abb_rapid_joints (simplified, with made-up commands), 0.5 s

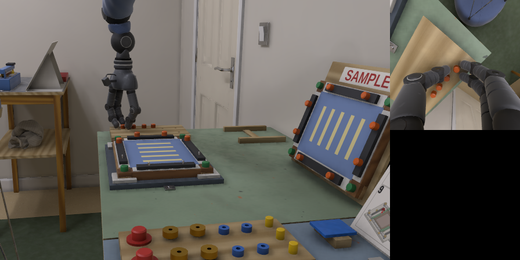R joints 109 -5 -106 110 -67 12 66, 525 238 42, 0 0 -100, -75 66 0, 20, tips 0 -22 176, 15 20 178, -15 21 178. Torso joints 624. Base. Camera 721 -1117 339, 3 97 -23, 100 -2 3
MoveAbsJ [109.3,-4.6,-106.5,110.2,-66.9,12.0,65.9], v10, fine, tool0;
g_MoveTo 20.2;
Set_thumb [0.0,-22.0,176.4];
Set_index [15.2,20.5,177.9];
Set_middle [-15.2,20.8,177.8];
Set_torso [624.3];
Set_base [0.0,0.0,0.0];

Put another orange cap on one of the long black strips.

MoveAbsJ [109.2,-4.6,-106.6,110.2,-66.8,11.9,65.9], v10, fine, tool0;
g_MoveTo 10.9;
Set_thumb [0.0,-20.4,175.8];
Set_index [15.2,12.4,178.0];
Set_middle [-15.2,13.3,177.9];
